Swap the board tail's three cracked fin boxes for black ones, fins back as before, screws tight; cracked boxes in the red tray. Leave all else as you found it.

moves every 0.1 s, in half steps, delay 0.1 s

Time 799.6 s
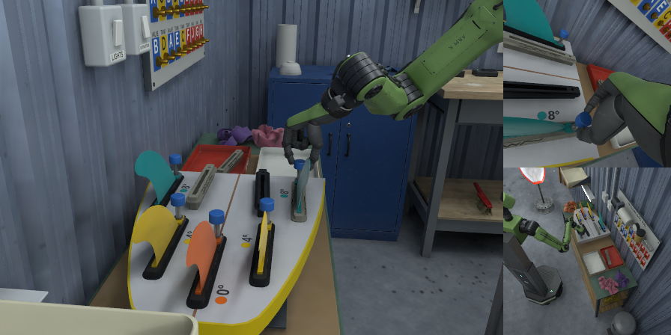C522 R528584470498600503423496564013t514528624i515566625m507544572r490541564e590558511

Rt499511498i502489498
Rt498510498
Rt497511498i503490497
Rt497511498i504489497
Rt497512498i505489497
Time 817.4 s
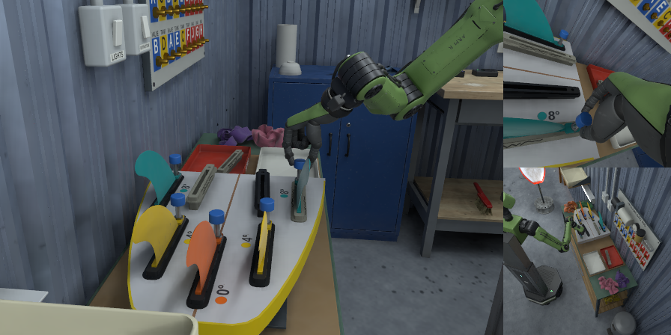C522 R528584470497600503423496564009t508531625i521564626m507544570r490541563e590558510

Rt500513498i501487497
Rt501513498i499487496
Rt496500500i503499500
Rt495498500i504501500
Rt497496500i502503500
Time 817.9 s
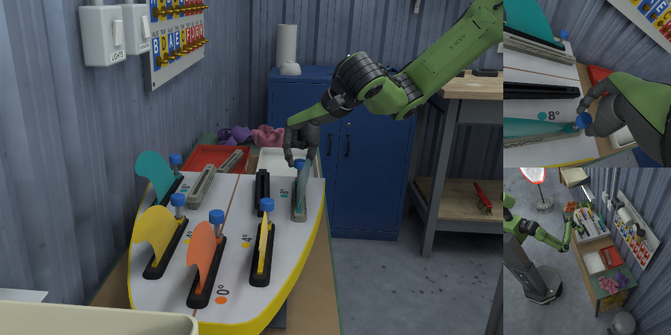C522 R528584470497600503423496564002t501535624i529560626m507544570r490541563e590558510

Rt502494500i497506500
Rt510492500i491508500
Rt514493500i486507500
Rt512496499i488502499
Rt507502499i494496499
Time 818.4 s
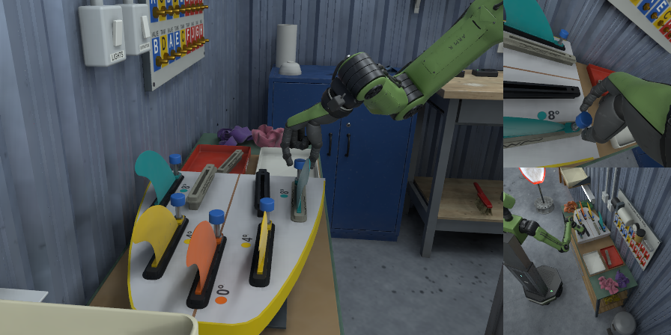C522 R528584470498600503423496564015t508527625i522569626m507544570r490541563e590558511

Rt504509498i499491498
Rt502512498i501488498
Rt499511498i502489498
Rt498510498
Rt497510498i503489497
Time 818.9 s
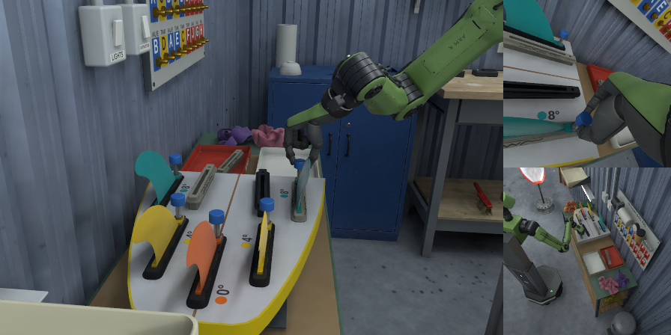C522 R528584470498600503423496564010t514529624i516565625m507544570r490541563e590558511

Rt497511498i504489497
Rt496512498i504488497
Rt497513498i504488497
Rt498514498i503487497
Rt499514498i502487497
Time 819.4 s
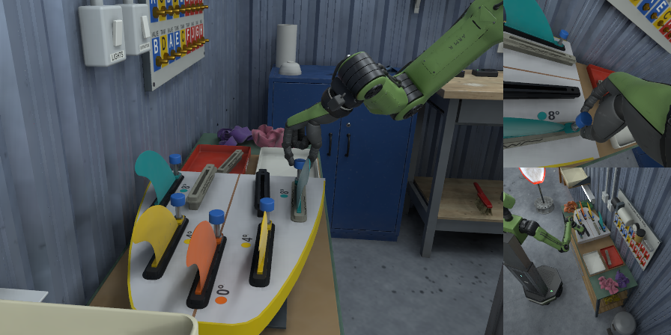C522 R528584470497600503423496564008t507531624i522564626m507544570r490541563e590558510

Ri500487496
Rt497501500i503497500
Rt495498500i503500500
Rt496497500i503502500
Rt500495500i499504499
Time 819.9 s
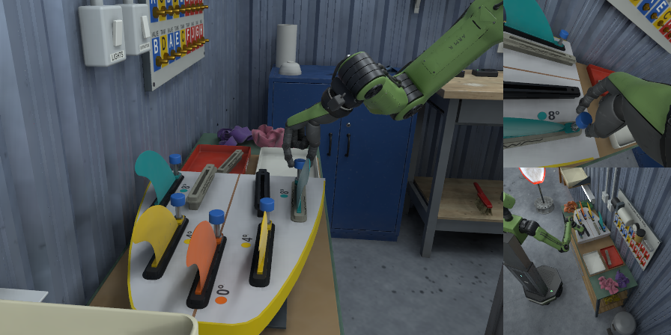C522 R528584470498600503423496564003t500534624i530560626m507544570r490541563e590558510

Rt507493500i493507500
Rt513492500i488508500
Rt514494500i487505500
Rt509500499i491499499
Rt505507499i497493499
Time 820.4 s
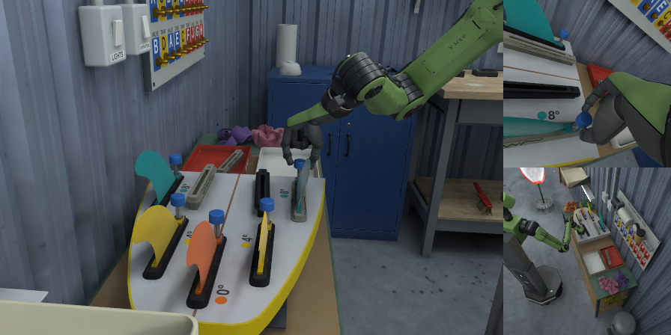C522 R528584470498600503423496564017t511525624i519569625m507544570r490541563e590558511

Rt502512498i501488498
Rt499511498i502488498
Rt498510498
Ri502489498
Rt497511498i503489497
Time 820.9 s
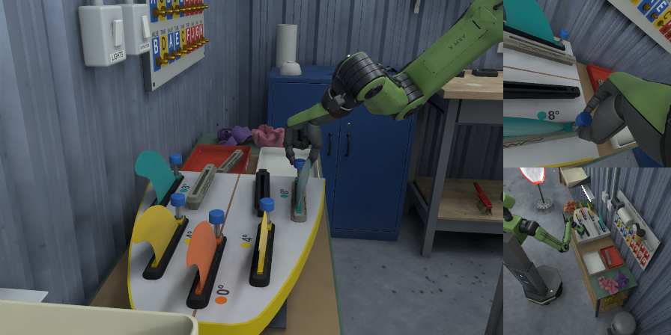C522 R528584470498600503423496564010t514529624i516565625m507544570r490541563e590558510

Rt496512498i504488497
Rt496513498i505488497
Rt497514498i504487497
Rt499514498i503487497
Rt500513498i501487497
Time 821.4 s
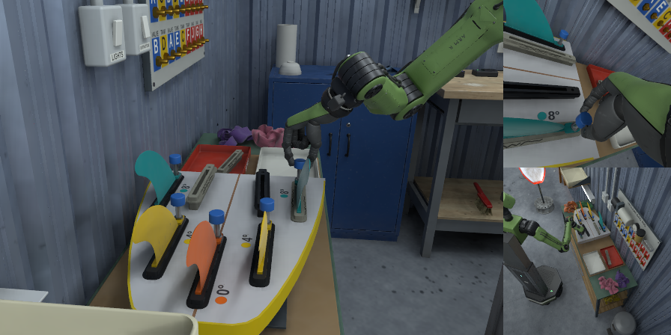C522 R528584470497600503423496564007t506532625i524563626m507544570r490541563e590558510

Rt497503499i503497499
Rt496500500i503499500
Rt495498500i504501499
Rt498497500i502503500
Rt504494500i496506500
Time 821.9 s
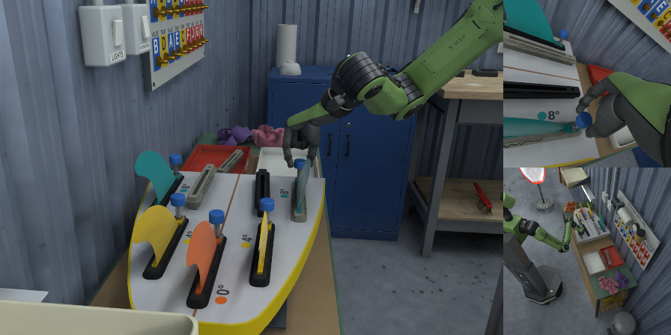C522 R528584470498600503423496564004t498533624i531561625m507544570r490541563e590558511

Rt511492500i489508500
Rt514493500i486506500
Rt511497499i489502499
Rt506504499i495495499
Rt503510498i499490498
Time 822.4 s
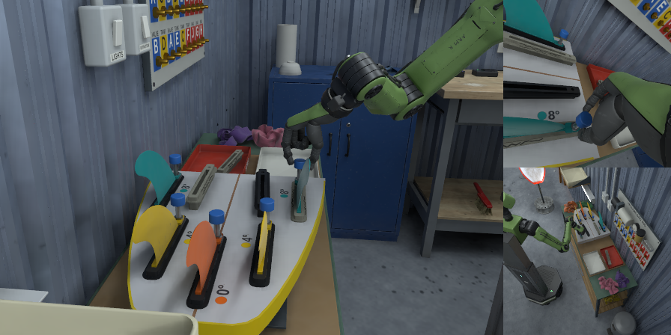C522 R528584470498600503423496564016t513525624i517569625m507544570r490541563e590558511

Rt502512498i501488498
Rt499510498i502489498
Rt498510498
Rt497511498i503489497
Rt497511498i504489497
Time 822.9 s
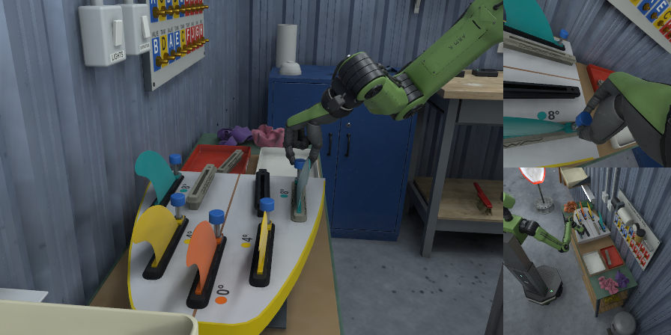C522 R528584470498600503423496564010t513529624i516565625m507544570r490541563e590558511

Rt497512498i505488497
Rt497513498i504487497
Rt498514498i503487497
Rt499514498i501487497
Ri499487497
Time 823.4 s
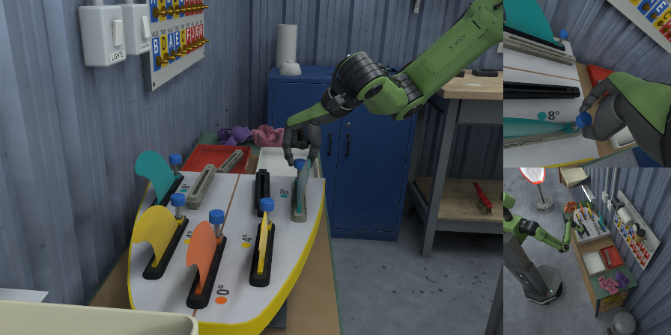C522 R528584470497600503423496564006t505533624i525562626m507544570r490541563e590558510

Rt497501500i503498500
Rt495498500i504501499
Rt496497500i503502499
Rt501495500i498505500
Rt509492500i492507500
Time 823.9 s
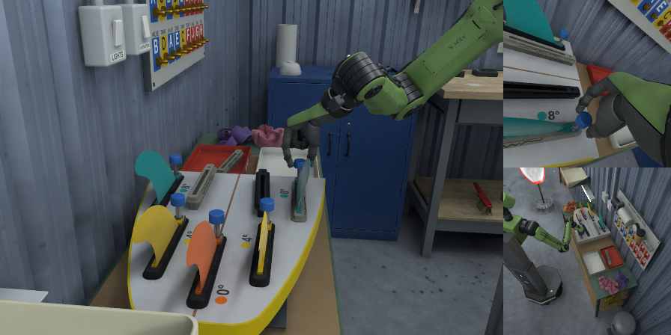C522 R528584470498600503423496564004t498533624i531561625m507544570r490541563e590558511

Rt514492500i487507500
Rt513494500i488505500
Rt508501499i493499499
Rt504508499i498492499
Rt501513498i500487498
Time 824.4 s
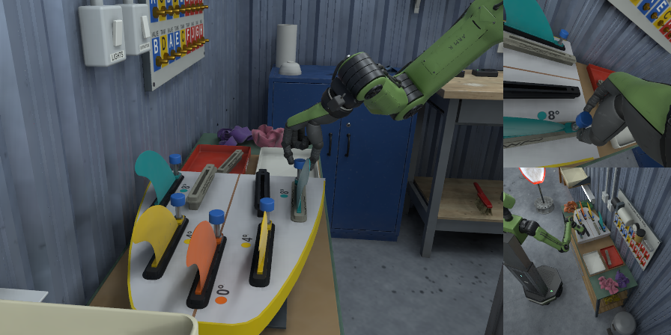C522 R528584470498600503423496564016t514525624i516569625m507544570r490541563e590558511

Rt499511498i501488498
Rt498510498i502489498
Rt498510497i503489497
Rt497511497i504489497
Rt496512498i504488497
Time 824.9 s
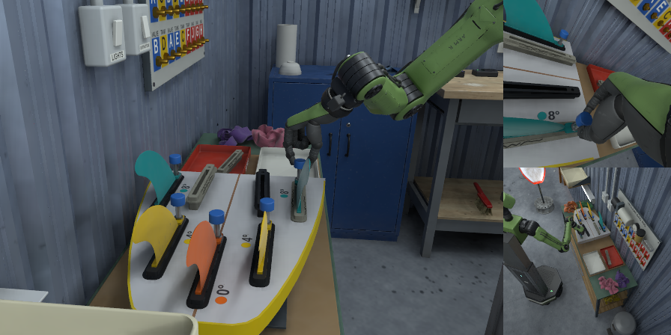C522 R528584470498600503423496564010t513529624i516565625m507544570r490541563e590558510

Rt496513498i504488497
Rt497514498i504487497
Rt499514498i503487497
Rt500514498i500487497
Rt496502500i502497500
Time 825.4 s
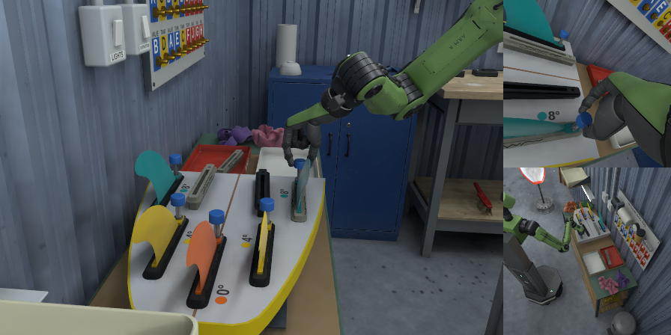C522 R528584470497600503423496564005t504533624i526561626m507544570r490541563e590558510

Rt495499500i503500500
Rt495498499i504501499
Rt499496500i501503499
Rt506493500i495507500
Rt513492500i489508500
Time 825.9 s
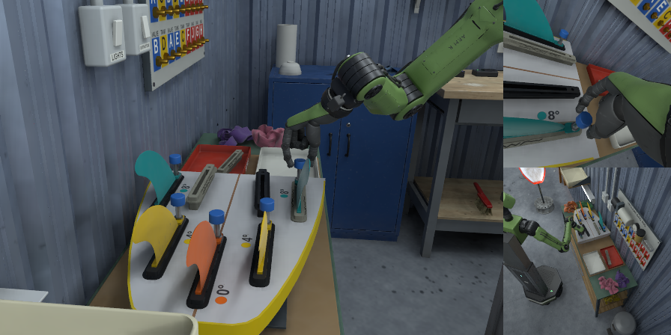C522 R528584470498600503423496564005t498533624i531561625m507544570r490541563e590558511

Rt514494500i486506500
Rt510498500i490501500
Rt505505499i496494499
Rt502511498i500488498
Rt501512498i501488498
